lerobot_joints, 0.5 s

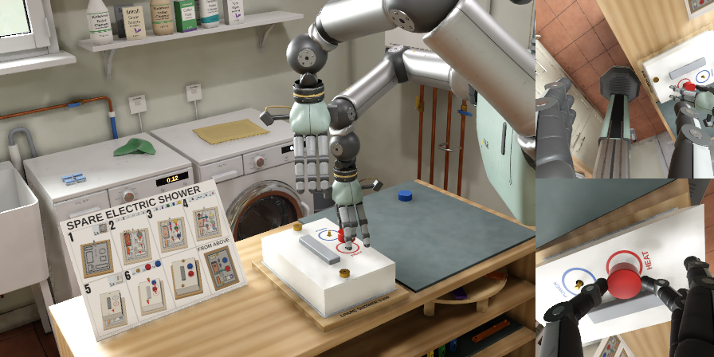R joints 85 67 -102 123 -76 -9 38, 400 -319 150, 0 3 -100, -28 96 3, 39, tips 0 -30 144, 23 80 145, 0 27 146, -23 78 145. L joints 137 3 -116 94 -63 45 -89, 483 -29 440, 0 0 -100, 0 -100 0, 126, tips 0 76 145, 23 -74 147, 0 -74 147, -23 -74 147. Torso joints 914. Base. Camera 482 1117 903, 7 -92 -38, -100 -5 -6
{"right_j1.pos": 85.2, "right_j2.pos": 67.1, "right_j3.pos": -102.0, "right_j4.pos": 122.5, "right_j5.pos": -75.9, "right_j6.pos": -9.4, "right_j7.pos": 37.7, "right_grip.pos": 31, "right_thumb_x.pos": 0.0, "right_thumb_y.pos": -29.8, "right_thumb_z.pos": 144.3, "right_index_x.pos": 23.0, "right_index_y.pos": 80.2, "right_index_z.pos": 144.5, "right_middle_x.pos": 0.0, "right_middle_y.pos": 26.9, "right_middle_z.pos": 146.0, "right_ring_x.pos": -23.0, "right_ring_y.pos": 78.0, "right_ring_z.pos": 144.8, "left_j1.pos": 137.3, "left_j2.pos": 3.2, "left_j3.pos": -116.0, "left_j4.pos": 94.5, "left_j5.pos": -63.2, "left_j6.pos": 45.2, "left_j7.pos": -88.8, "left_grip.pos": 100, "left_thumb_x.pos": 0.0, "left_thumb_y.pos": 75.7, "left_thumb_z.pos": 144.9, "left_index_x.pos": 23.0, "left_index_y.pos": -74.1, "left_index_z.pos": 146.5, "left_middle_x.pos": 0.0, "left_middle_y.pos": -74.1, "left_middle_z.pos": 146.5, "left_ring_x.pos": -23.0, "left_ring_y.pos": -74.1, "left_ring_z.pos": 146.5, "t1.pos": 914.2, "forward.pos": 0.0, "left.pos": 0.0, "turn_left.pos": 0.0}

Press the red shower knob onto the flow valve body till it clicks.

{"right_j1.pos": 83.7, "right_j2.pos": 67.2, "right_j3.pos": -102.6, "right_j4.pos": 122.2, "right_j5.pos": -74.3, "right_j6.pos": -11.1, "right_j7.pos": 36.7, "right_grip.pos": 19, "right_thumb_x.pos": 0.0, "right_thumb_y.pos": -9.1, "right_thumb_z.pos": 137.6, "right_index_x.pos": 23.0, "right_index_y.pos": 80.8, "right_index_z.pos": 144.1, "right_middle_x.pos": 0.0, "right_middle_y.pos": -4.2, "right_middle_z.pos": 133.8, "right_ring_x.pos": -23.0, "right_ring_y.pos": 78.0, "right_ring_z.pos": 144.7, "left_j1.pos": 137.3, "left_j2.pos": 3.2, "left_j3.pos": -116.0, "left_j4.pos": 94.5, "left_j5.pos": -63.2, "left_j6.pos": 45.2, "left_j7.pos": -88.8, "left_grip.pos": 100, "left_thumb_x.pos": 0.0, "left_thumb_y.pos": 75.8, "left_thumb_z.pos": 144.9, "left_index_x.pos": 23.0, "left_index_y.pos": -74.1, "left_index_z.pos": 146.5, "left_middle_x.pos": 0.0, "left_middle_y.pos": -74.1, "left_middle_z.pos": 146.5, "left_ring_x.pos": -23.0, "left_ring_y.pos": -74.1, "left_ring_z.pos": 146.5, "t1.pos": 914.2, "forward.pos": 0.0, "left.pos": -0.2, "turn_left.pos": 0.0}
